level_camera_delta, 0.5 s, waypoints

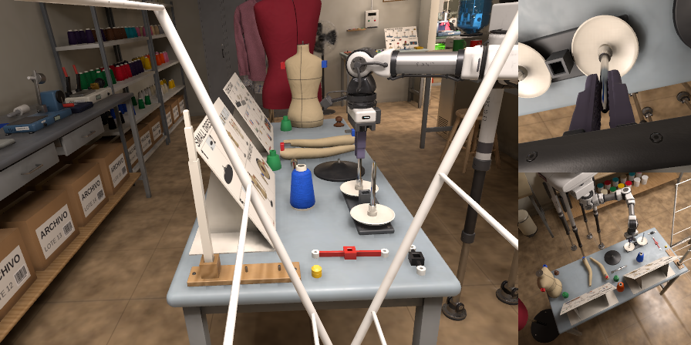R 234 335 896, 0 100 0, 5 0 100, 9. Base. Camera 467, -3 38 92, 100 8 0

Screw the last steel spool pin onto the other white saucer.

R502501499500631500491 B500500500
